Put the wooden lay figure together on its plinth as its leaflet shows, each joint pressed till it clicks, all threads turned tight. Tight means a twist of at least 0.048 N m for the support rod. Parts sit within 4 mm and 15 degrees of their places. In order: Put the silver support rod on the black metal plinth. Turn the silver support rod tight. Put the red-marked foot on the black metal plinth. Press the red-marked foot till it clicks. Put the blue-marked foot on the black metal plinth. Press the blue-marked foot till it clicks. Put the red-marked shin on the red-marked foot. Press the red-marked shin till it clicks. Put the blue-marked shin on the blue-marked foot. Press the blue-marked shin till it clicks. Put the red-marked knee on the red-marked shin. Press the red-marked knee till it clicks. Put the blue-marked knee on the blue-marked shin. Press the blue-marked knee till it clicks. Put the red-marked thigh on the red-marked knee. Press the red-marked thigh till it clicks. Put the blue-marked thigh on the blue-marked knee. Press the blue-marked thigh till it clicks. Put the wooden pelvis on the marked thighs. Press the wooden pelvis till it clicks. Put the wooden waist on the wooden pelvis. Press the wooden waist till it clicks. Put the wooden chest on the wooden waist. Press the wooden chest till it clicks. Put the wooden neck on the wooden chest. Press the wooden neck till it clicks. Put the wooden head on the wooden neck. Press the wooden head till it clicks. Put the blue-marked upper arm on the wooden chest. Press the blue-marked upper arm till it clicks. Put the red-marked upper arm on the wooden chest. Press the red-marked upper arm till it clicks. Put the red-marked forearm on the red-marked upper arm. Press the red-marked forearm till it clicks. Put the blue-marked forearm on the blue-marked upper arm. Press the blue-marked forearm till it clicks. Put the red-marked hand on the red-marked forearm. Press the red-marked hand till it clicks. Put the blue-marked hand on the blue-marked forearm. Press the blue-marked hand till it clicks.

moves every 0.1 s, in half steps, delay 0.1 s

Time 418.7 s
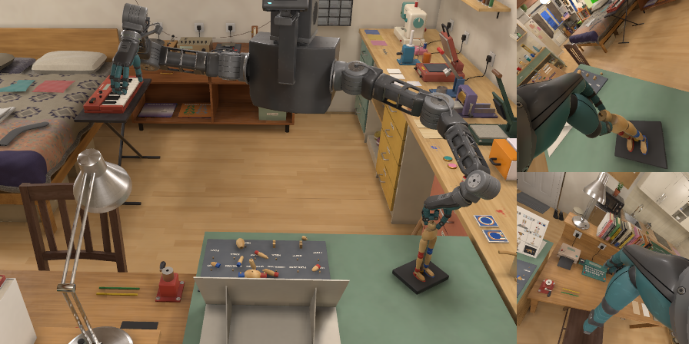C531 R394643624500600500472500404096t515488623i521606624m504606625r487607622e389649719 L637738560498600502587503450011t515471625i515433625m506455564r490458557e649669628

L500506500
Lt499493498
hold
hold
Lt500496499i501504499
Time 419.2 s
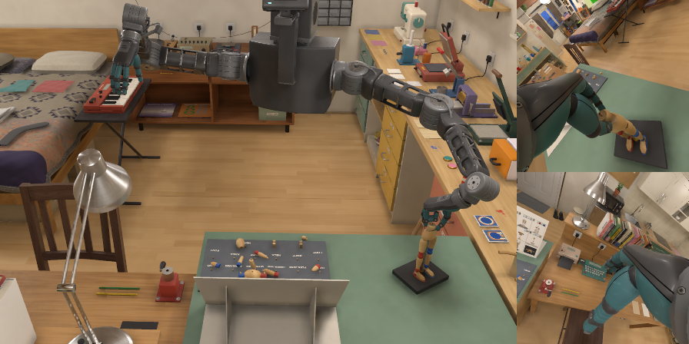C531 R394643624500600500472500404096t515488623i521606624m504606625r487607622e389649719 L637739560498600502587503450011t514471624i515433625m506455564r490458557e649669628

Lt501500500i500501500
Lt501502500i500498500
Lt501504500i500496500
Lt500504500i500496500
Lt500505500
